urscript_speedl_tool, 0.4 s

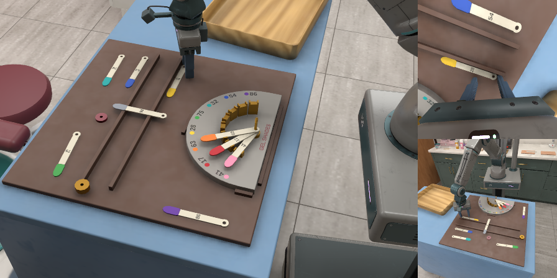R -38 751 982, 1 100 -1, -15 1 99, 45. Camera 1657, 1 71 70, 100 -2 0

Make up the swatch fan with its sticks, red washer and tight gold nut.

speedl(in_tool([-0.005, -0.016, 0.003, 0.00, 0.00, -0.51]), a=5)
rq_move(151)
